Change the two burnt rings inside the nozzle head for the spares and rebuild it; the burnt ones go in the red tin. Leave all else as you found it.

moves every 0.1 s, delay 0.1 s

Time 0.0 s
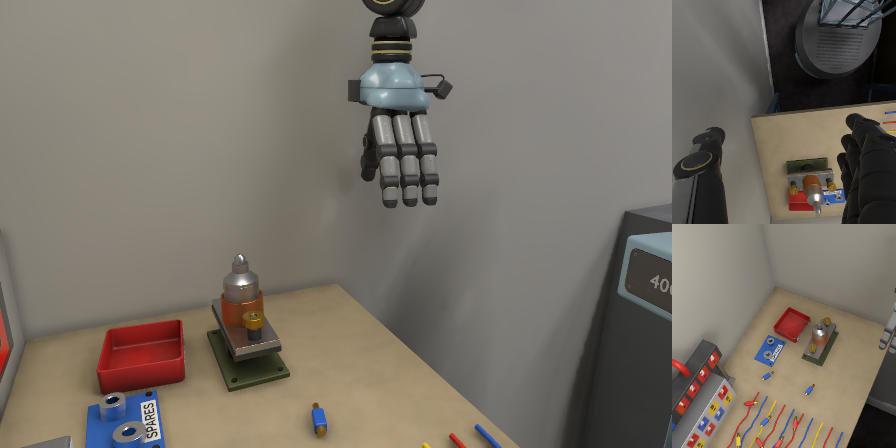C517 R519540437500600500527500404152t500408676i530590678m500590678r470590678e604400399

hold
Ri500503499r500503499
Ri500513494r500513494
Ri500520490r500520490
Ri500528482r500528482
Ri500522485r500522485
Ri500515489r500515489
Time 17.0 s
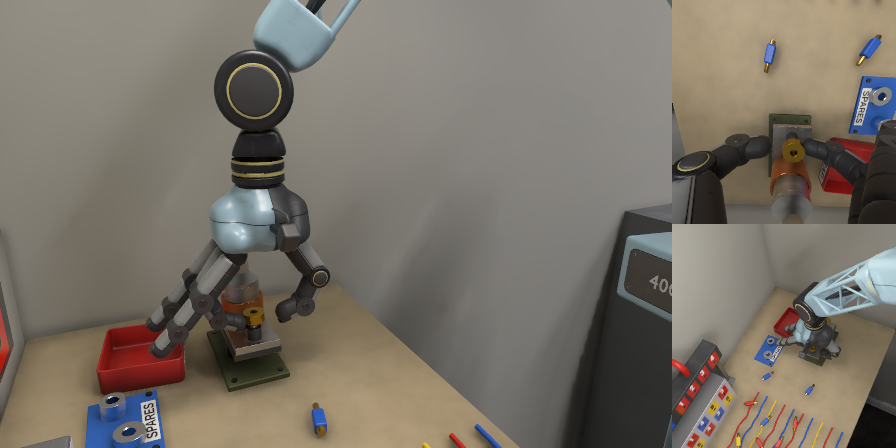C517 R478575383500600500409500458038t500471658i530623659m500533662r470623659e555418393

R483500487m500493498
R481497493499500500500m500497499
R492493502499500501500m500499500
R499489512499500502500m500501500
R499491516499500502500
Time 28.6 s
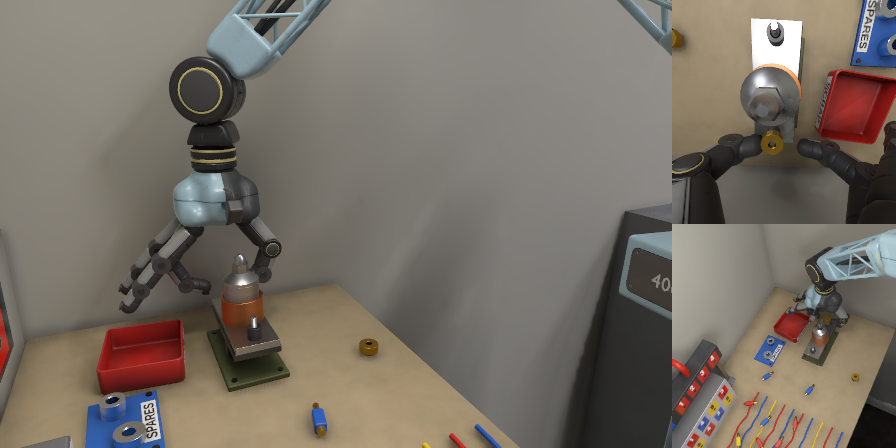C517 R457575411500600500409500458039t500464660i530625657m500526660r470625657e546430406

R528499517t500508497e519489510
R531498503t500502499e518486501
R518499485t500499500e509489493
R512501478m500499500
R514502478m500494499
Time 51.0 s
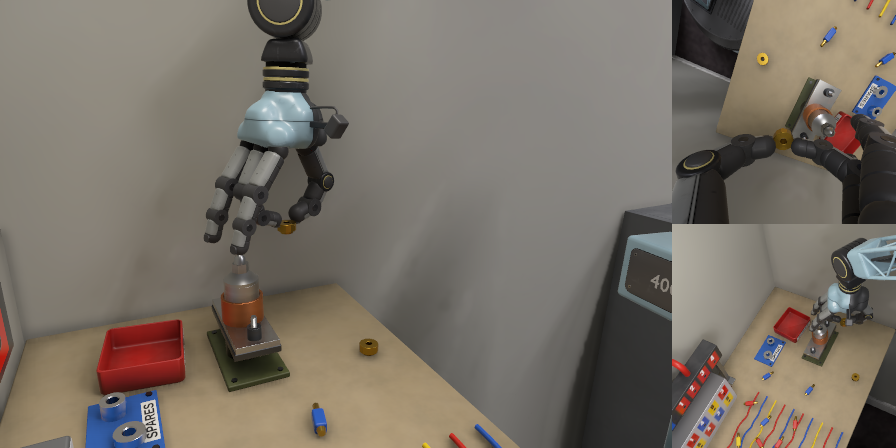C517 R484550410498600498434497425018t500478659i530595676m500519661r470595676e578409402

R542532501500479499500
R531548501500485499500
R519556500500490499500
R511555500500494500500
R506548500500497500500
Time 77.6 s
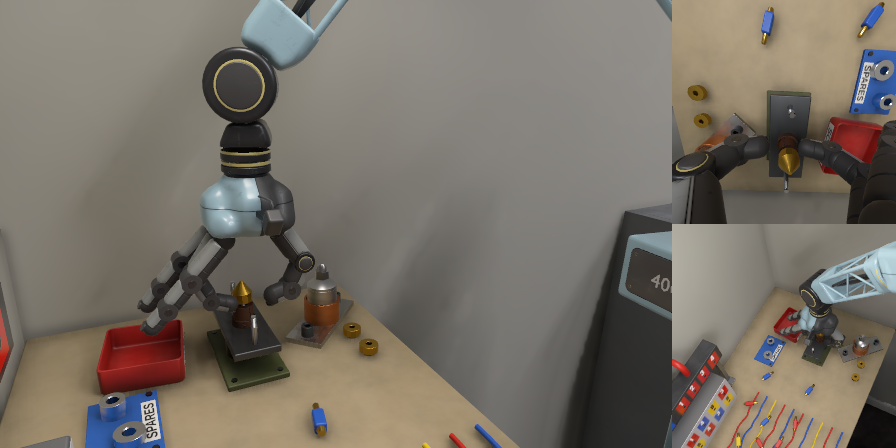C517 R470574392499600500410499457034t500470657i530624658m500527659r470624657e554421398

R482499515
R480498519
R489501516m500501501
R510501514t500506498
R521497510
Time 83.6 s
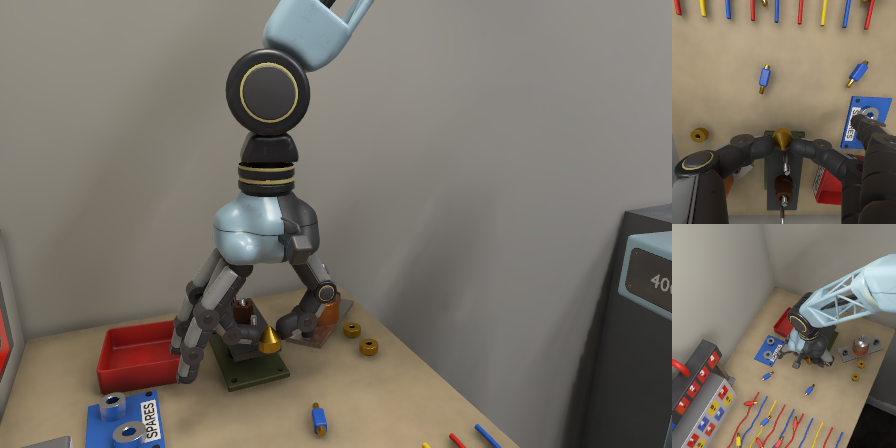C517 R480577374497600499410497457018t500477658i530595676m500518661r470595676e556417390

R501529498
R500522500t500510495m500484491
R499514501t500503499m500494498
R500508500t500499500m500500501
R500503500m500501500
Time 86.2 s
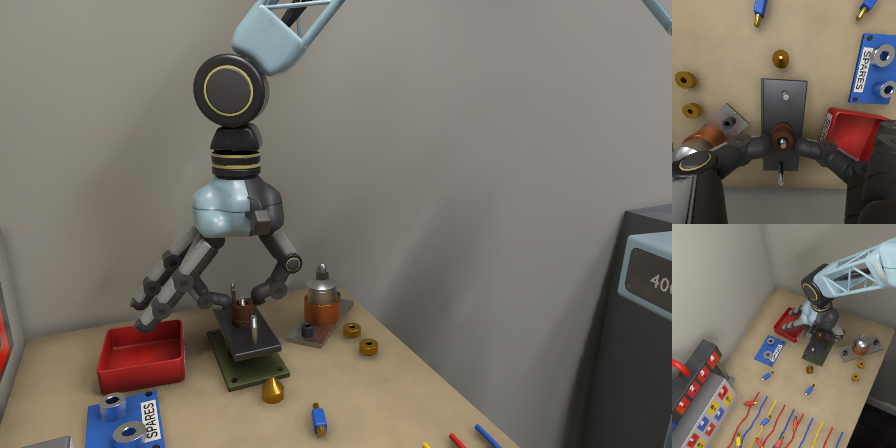C517 R468575397498600499410498457026t500474658i530622660m500523660r470624657e551424402

Rt500499500m500498500
Rt500501498i500501499m500495497r500498502
Ri500499500r500496504
Rt500503499i500498501m500495498r500495504
Rt500503499i500499501r500493506
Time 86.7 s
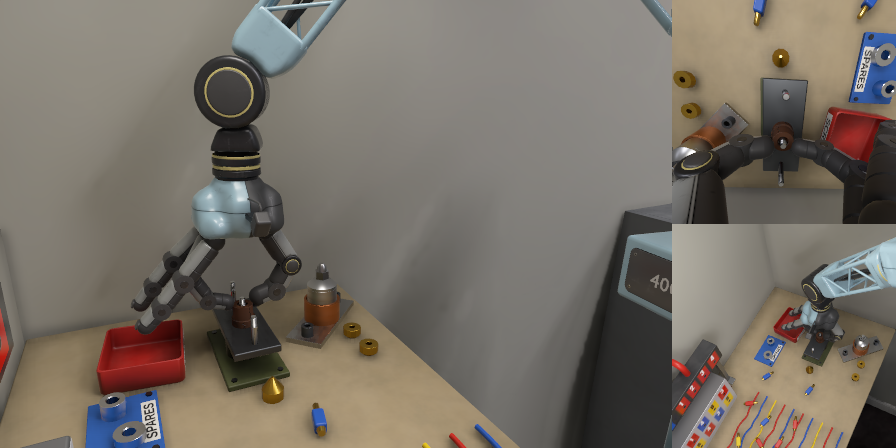C517 R467575397498600499410498457020t500476657i530620661m500519659r470623658e551424402

R500499500r500494505
R500498500t500504499i500502498m500495499r500495504
R500497500m500495498r500495503
Rt500505498i500499501m500494497
Rt500505498i500494504m500492497r500495504
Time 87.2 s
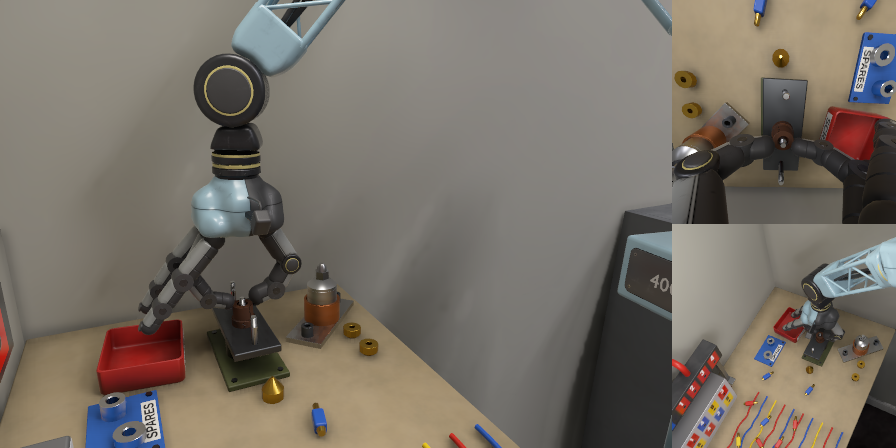C517 R467575397498600499410498457019t500477658i530618663m500519660r470614665e552423402

Ri500492506m500493497r500492505
Ri500492506r500492505
R501495500i500492505r500492505
R501486500i500493504r500492504
R499477499499501501500i500496503r500492504
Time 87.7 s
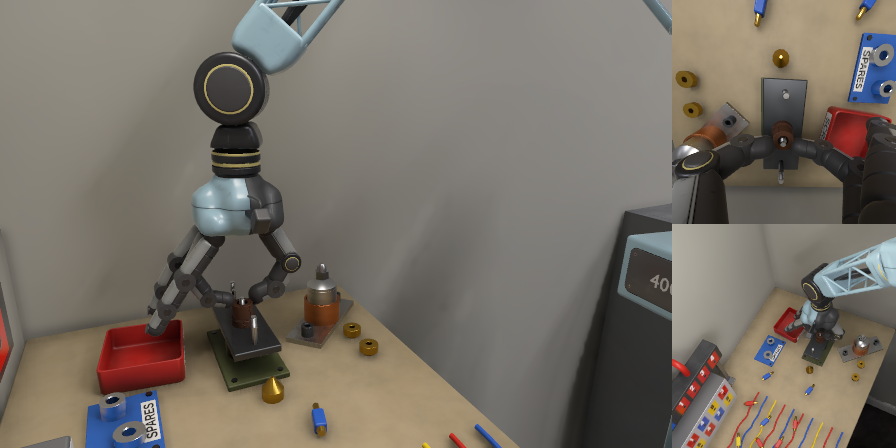C517 R468574397498600499410498457019t500477658i530610669m500519660r470605671e552423402

R496470498499502501500i500495503
R485477496497508500500r500495502
R470490492495516501500i500499500m500492496
R458507490492523501500t500506497i500499500m500491495
R452515488491526503500t500507497i500499500m500489495
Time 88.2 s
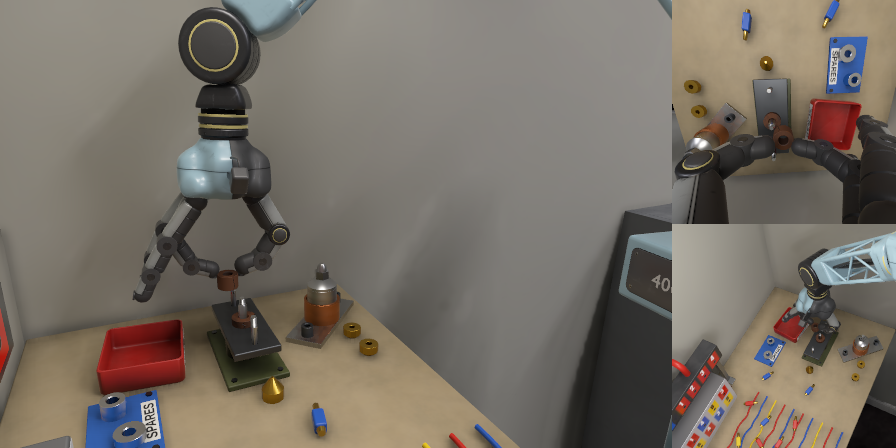C517 R461564395496600495405495469019t500477658i530602674m500519660r470596676e554421401

R453518489492526504500t500508496i500496502m500488494
R457518489494524504500t500509496i500496502m500486493
R465515491495520504500t500509495i500496502m500485492
R472512493496515505500
R481508495497511504500i500498501
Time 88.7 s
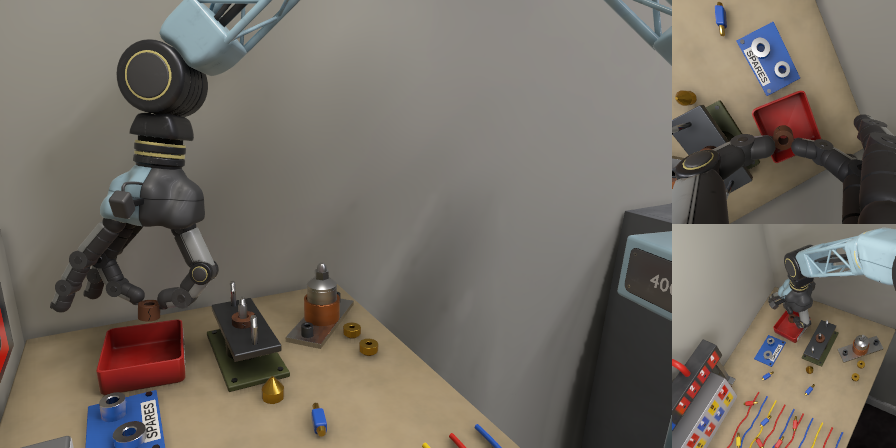C517 R438572389488598486401489513019t500477658i530598675m500519660r470595676e540433400

R488505497498507503500i500498501
R494503498499504502500
R498501500
hold
hold
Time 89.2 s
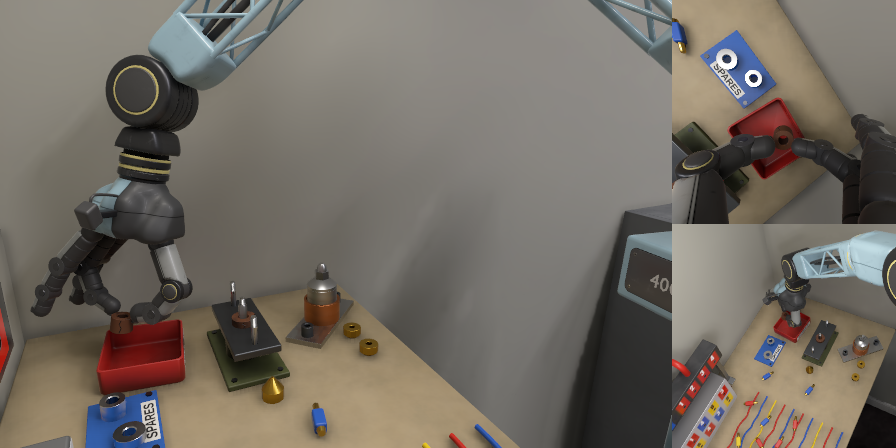C517 R432575387482597485404486525019t500477658i530596676m500519660r470595676e537436399

R500503501500503500500
R499508502500507500500
R497515502500510500500
R497519503500512500500
R498520502500509500500
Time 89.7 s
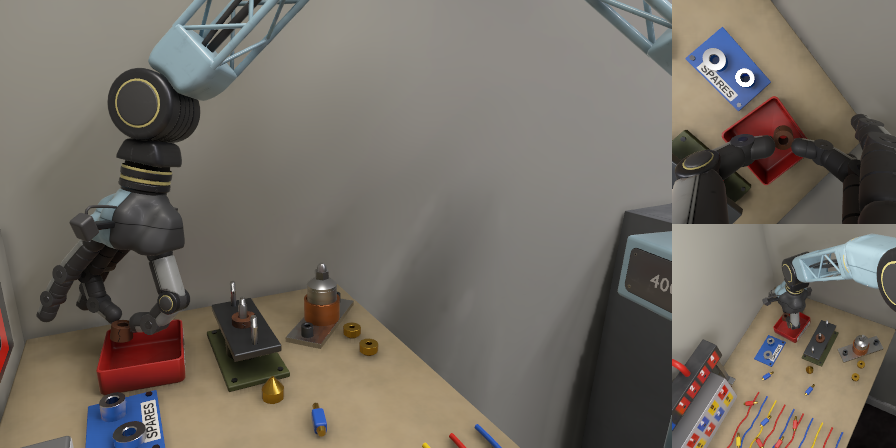C517 R431579388480597487407486535019t500477658i530596676m500519660r470595676e535437398

R500518501t500507496m500488494
R500513501500501500500t500502499m500496498
R500508501t500499500m500501500
hold
Rt500498500m500502500
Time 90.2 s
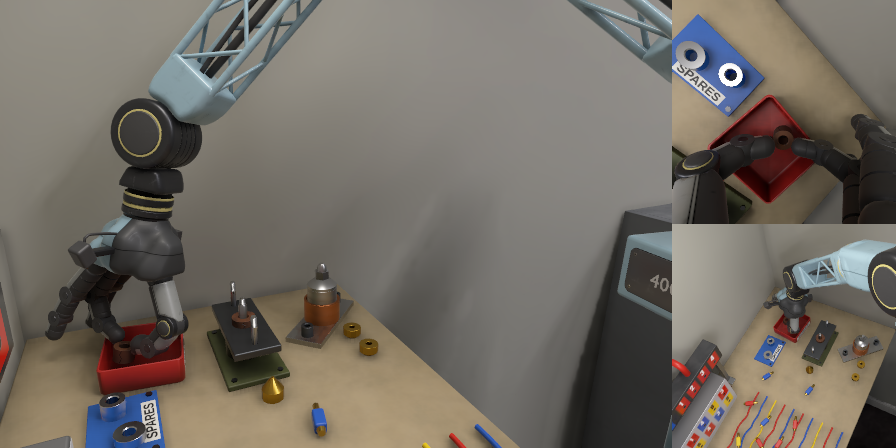C517 R431587389480597488410486541019t500477658i530596676m500519660r470595676e531441397

Rt500497500i500508496m500504500r500508496
Rt500498500i500517490m500503500r500519490
R500499500t500499500i500521487r500520489
R500493500i500519486r500519488
R501485500501499500500i500513490m500501500r500512490
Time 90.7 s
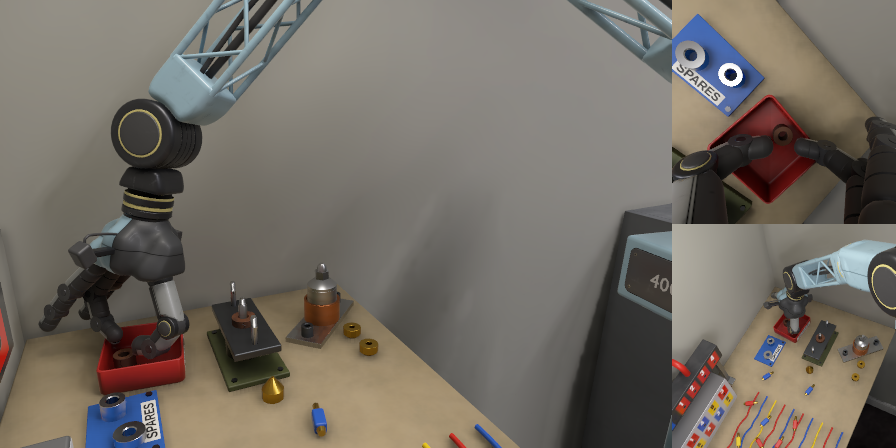C517 R431586389480597488410486541025t500475658i530613666m500523661r470613666e531441397

R506475501501496499500t500497500i500508493m500504500r500509493
R513470502502492498500i500505496e518483504
R525473506503484497500t500497500r500503497
R536478508504476496500r500501499
R543484509506471495500
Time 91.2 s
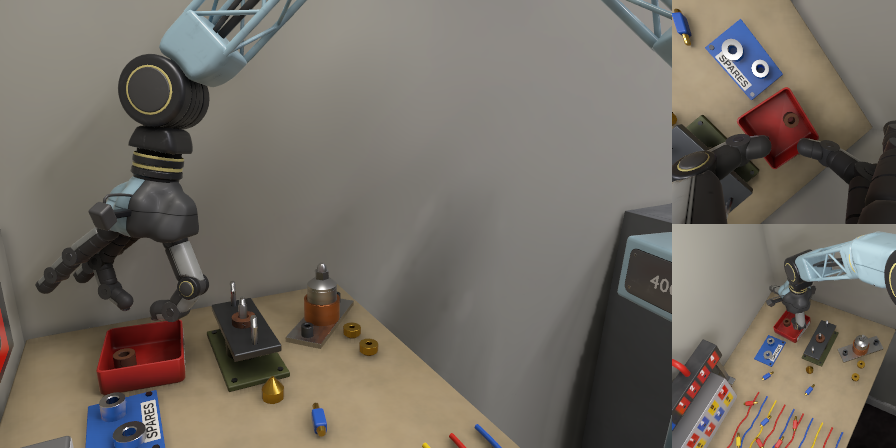C517 R439574390485598489404488524031t500472658i530624657m500526661r470624658e539433398

R545488508507470495500
R545492508507470495500
R543496508507471496500
R537506508506475497500
R529516505505481498500
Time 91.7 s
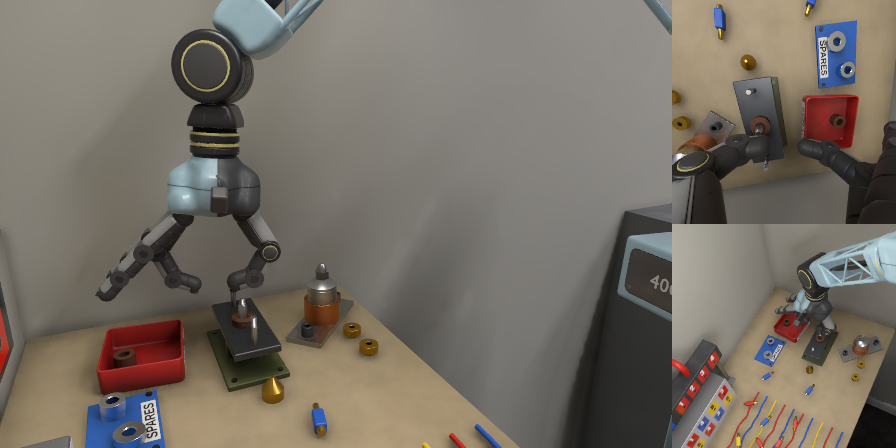C517 R461569396495600496405494471032t500472658i530624657m500527661r470624657e551423401

R516523503503489498500
R507525501
R501520500501499499500
R500512500t500503500m500498500
R500504500t500506500m500494500
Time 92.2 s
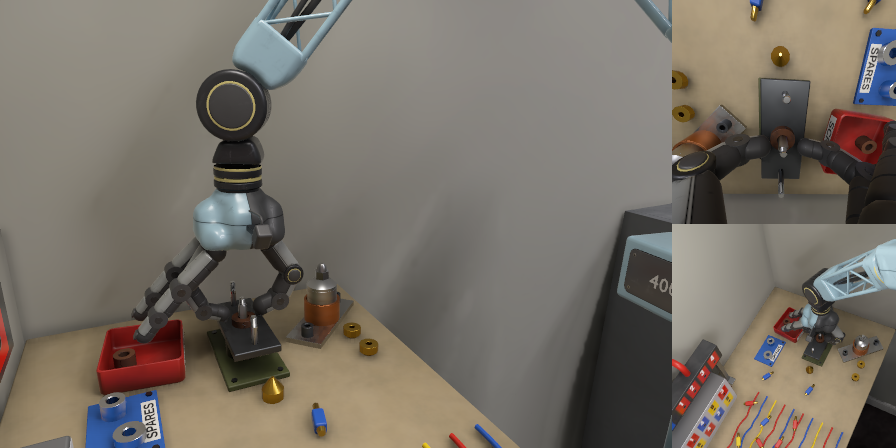C517 R467580397498600499410498457032t500472658i530624657m500527661r470624657e550425402

hold
Rt500499500m500494500
Rt500500499m500497498
R500501500t500502498i500496503m500495497r500496503
Rt500504498i500494505m500495497r500493506
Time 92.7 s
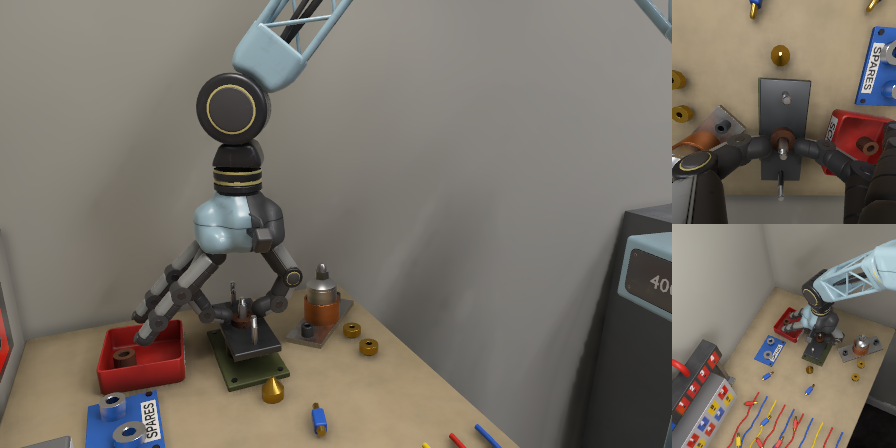C517 R467580397498600499410498457025t500473658i530624657m500522661r470624657e549426401

Ri500493506r500493506
Ri500495504r500494505
R500499500i500495504r500495503
R500497500r500497502
hold
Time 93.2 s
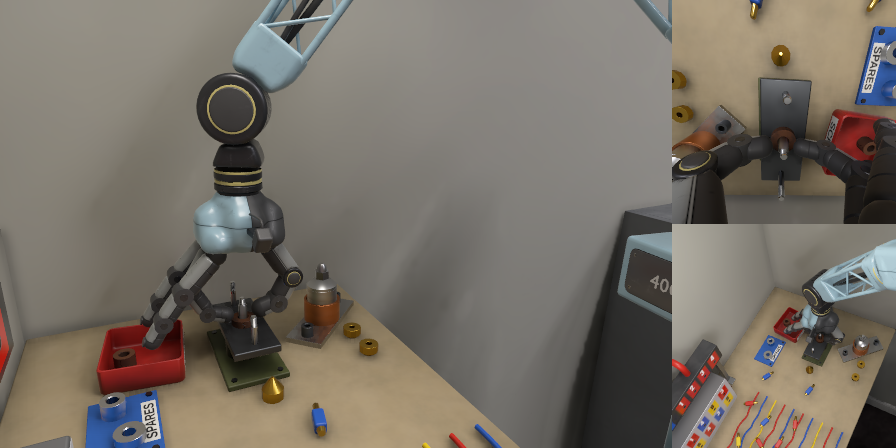C517 R468580397498600499410498457024t500474658i530616664m500522660r470615665e549425401

Rt500504498i500498502m500495498r500499501
Rt500505498i500495503m500494498r500496503
Ri500493504r500492505
R500498499i500493504r500492505
R500492499499500500500i500492505r500492505
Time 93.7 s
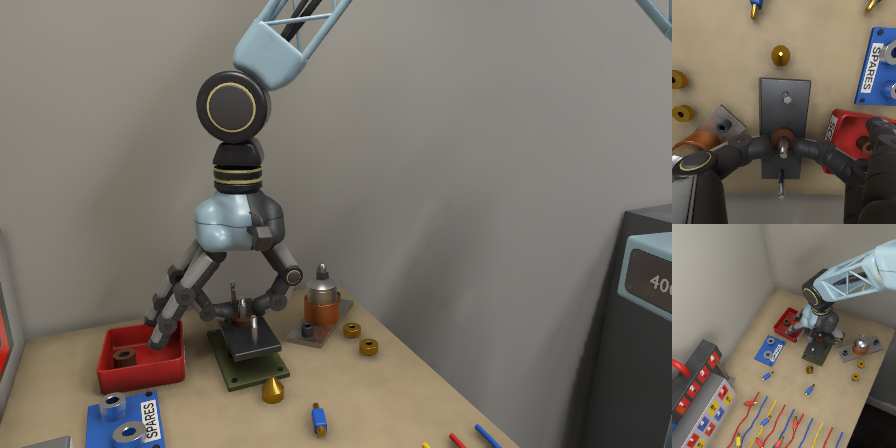C517 R468579397498600499410498457024t500475658i530609669m500522660r470610668e549425401

R500483499i500492505r500492505
R500471500t500505497i500492505m500492496r500492505
R498465499500501500500t500504498i500493503m500494497r500492504
R490472497500508500500t500505498m500492497
R479486494500516500500t500506497i500497501m500491496
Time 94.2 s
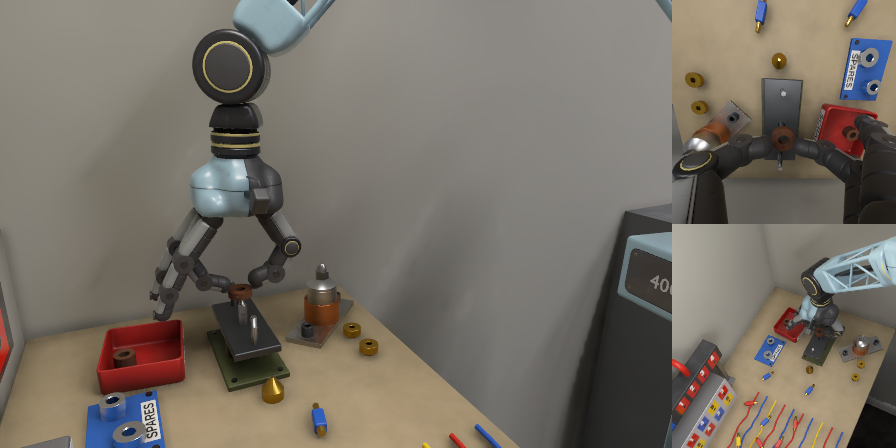C517 R467567397497600499409497459023t500475658i530598675m500521660r470598675e555421400

R467503491499524499500t500507497i500498501m500489495r500498501e477514491
R461513489500529499500t500508496i500498501m500488494e467521489
R462518490500528499500t500509496m500487494e466523486
R467516490500525500500m500485493r500499500e471521485
R474512493500520501500
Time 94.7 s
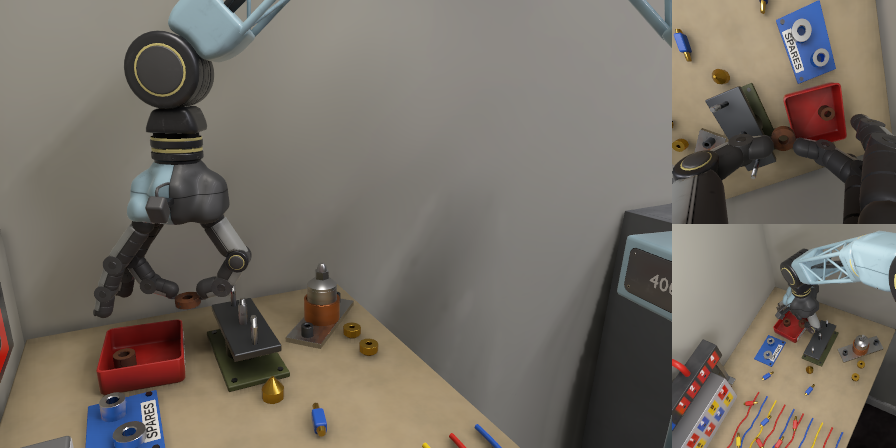C517 R450571392499600500400499503023t500475658i530595676m500521660r470595676e544427394

R480509495500515501500t500510495
R487506496500510500500
R492504497500506500500
R496502499500503501500
hold
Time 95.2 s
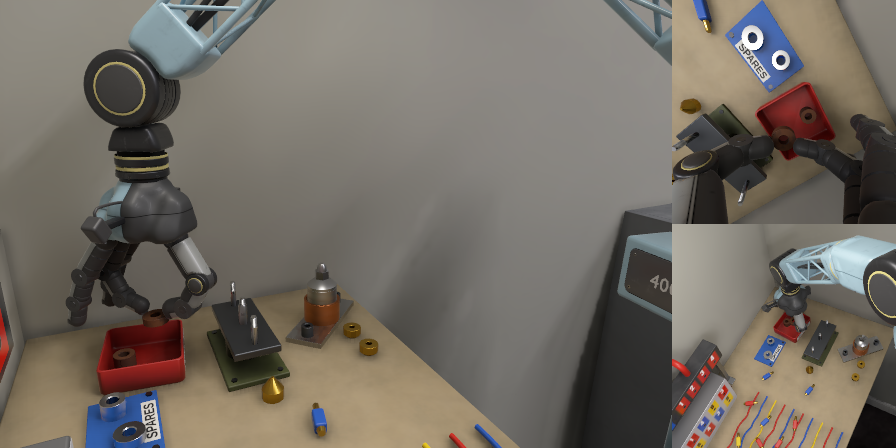C517 R441575389498600500403498525023t500475658i530595676m500521661r470594676e535434390

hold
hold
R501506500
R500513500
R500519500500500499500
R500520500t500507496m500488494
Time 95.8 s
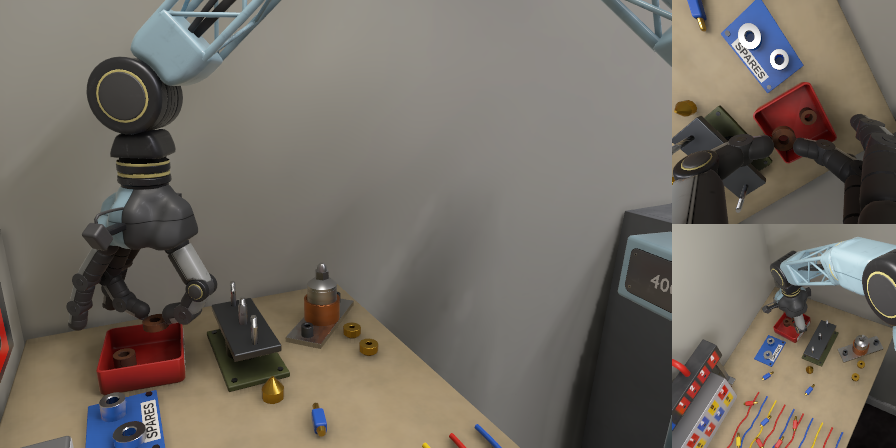C517 R441577389498600500403498525023t500475658i530595676m500521661r470594676e534435390

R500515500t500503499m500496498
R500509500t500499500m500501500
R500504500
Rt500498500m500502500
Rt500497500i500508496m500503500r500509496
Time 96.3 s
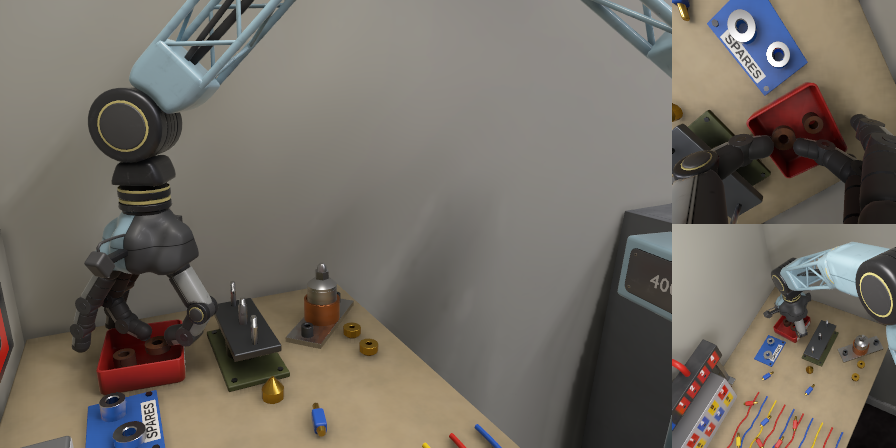C517 R441584389499600500403499525023t500475658i530595676m500522661r470594676e531439390

Ri500517491m500503500r500519490
R500498500i500517491m500502499r500520489
R500492500i500516490r500517488
R502485499501498501500i500514489r500512490
R507482493501489501500t500499500i500511491m500502500r500509492
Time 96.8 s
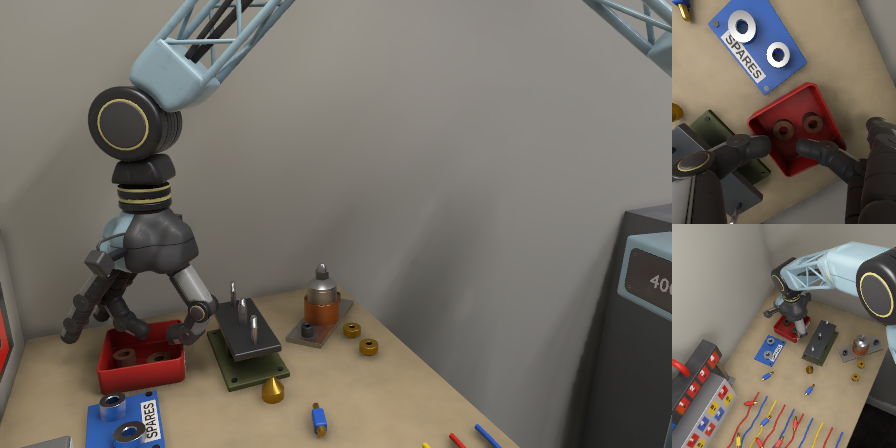C517 R441583389499600500403499525029t500473658i530612667m500525660r470614666e532438390

R513484486500477500500i500508493r500507494
R518488480500466500500t500499500r500504497
R520492476500460500500
R517495471500457500500i500501499
R511499468500456500500e504499510
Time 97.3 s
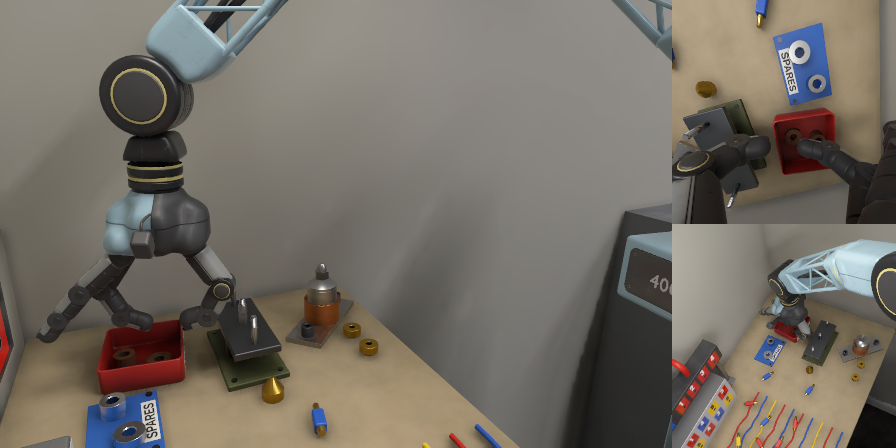C517 R448576381497600500402497479031t500472658i530624657m500526660r470625657e539431391

R502503464500457500500e496506508
R494505463500459500500e489512505
R490507464500464500500
R489508468499469500500
R491509474499476500500
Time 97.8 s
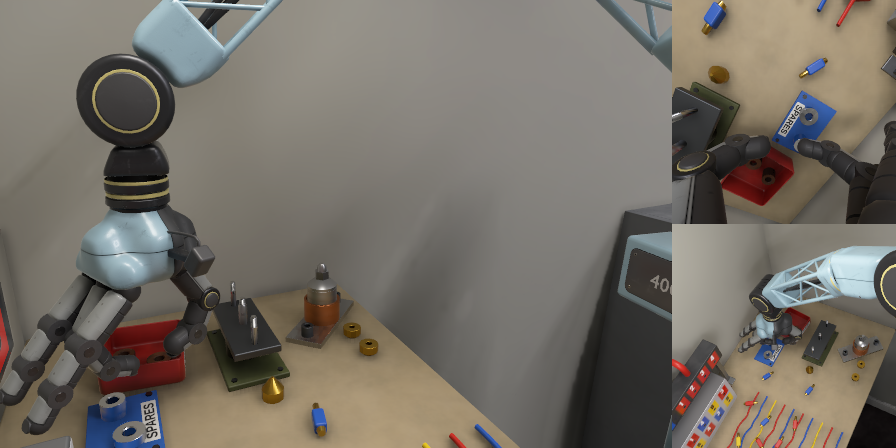C517 R449577363498600499444498417032t500472658i530624657m500527660r470625657e536435394

R493511481499482501500
R497511489500489500500
R499509496
R499506499500499500500
hold
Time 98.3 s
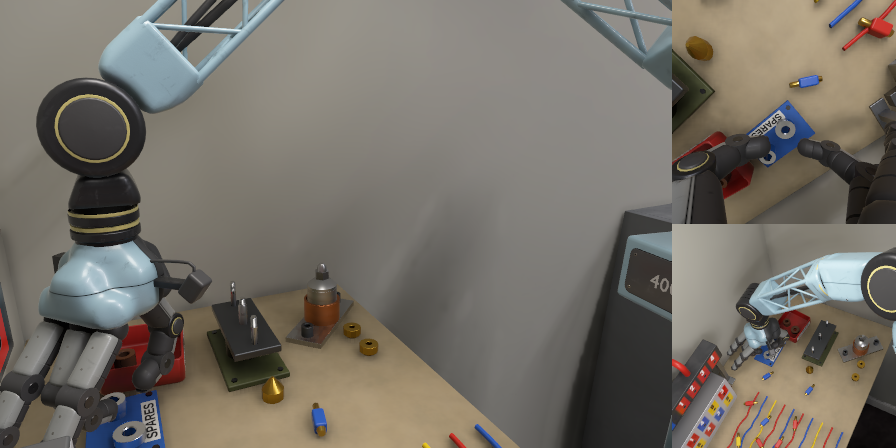C517 R446582354499600498470498405032t500472658i530624657m500527660r470625657e530441393

R500499500
hold
hold
hold
R500505499
R500511498
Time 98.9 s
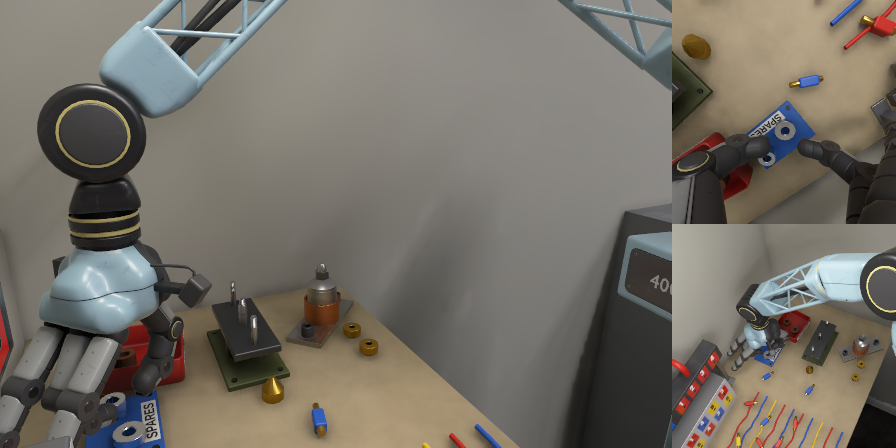C517 R446583354499600497470497405032t500472658i530624657m500527660r470625657e530441393

R499516497
R499517498
R500514500
R500509501
hold
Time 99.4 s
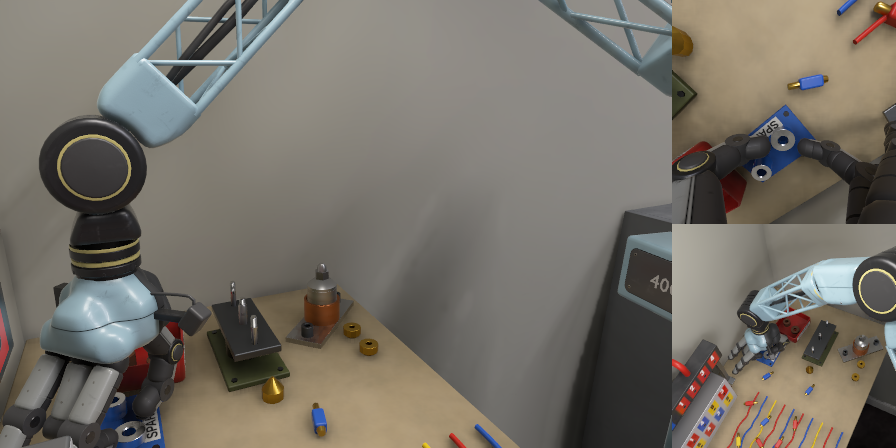C517 R446590353499600497470497405032t500472658i530624657m500527660r470625657e527445393

hold
Rt500502500m500498500
Rt500505500m500495500
Rm500495500
Rt500504500m500495500
Rt500499500m500499500
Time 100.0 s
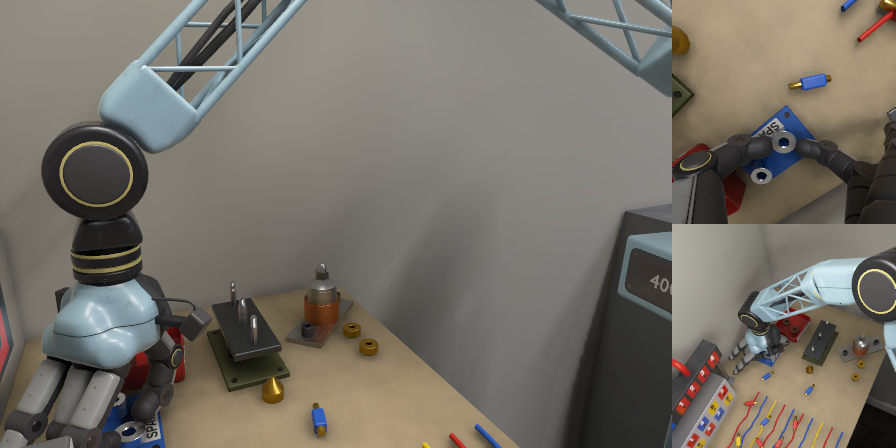C517 R446591353499600497470497405026t500475658i530624657m500523660r470624657e526445393

Rt500501498i500497503m500495497r500497502
Ri500496504r500494505
Rt500503499i500495505m500494498r500494505
Rt500503499i500493506
R500499500i500495504r500495504
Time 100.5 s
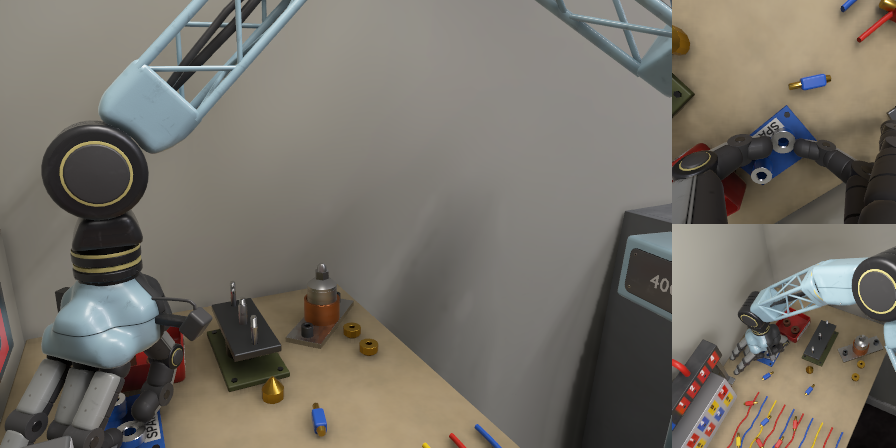C517 R446591353499600497470497405024t500474657i530622660m500522659r470620661e526445393

R500498500t500505498i500497502m500494498r500494505
R500498500i500497502m500493497r500493505
Rt500506498i500495503m500492497r500493505
R500499500i500493505m500491496
Rt500507497i500493505m500490496r500494504
